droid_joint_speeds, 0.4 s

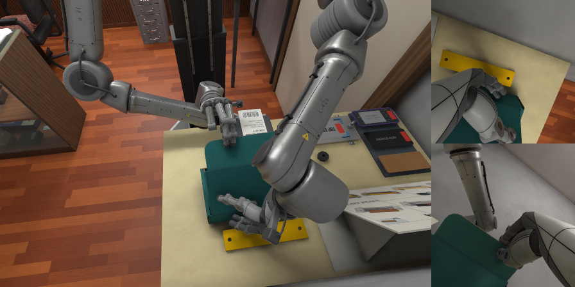R joints 29 25 -81 90 -84 -91 111, 556 -39 1017, 98 -7 -19, 19 -1 98, 0, tips 19 49 132, 24 63 135, 10 63 135, -11 44 62. L joints 64 13 -63 51 87 -74 91, 672 -64 902, -52 -70 -50, -38 -33 86, 71, tips 12 -8 134, 26 -94 135, 8 -96 135, -11 -44 71. Torso joints 851. Base. Camera 810 -116 1423, -54 10 -84, 22 98 -2

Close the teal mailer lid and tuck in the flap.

[-0.06, -0.01, -0.01, -0.04, 0.05, 0.04, 0.03, 1.00, -0.002, -0.005, 0.001, 0.000, 0.000, 0.000, 0.000, -0.003, -0.002, 0.000, 0.005, -0.002, 0.01, -0.01, 0.00, -0.04, 0.01, 0.00, -0.02, 0.33, 0.000, 0.000, 0.000, 0.000, 0.000, 0.000, -0.003, 0.006, 0.000, 0.000, 0.000, 0.000, -0.001, 0.000, 0.000, 0.000]
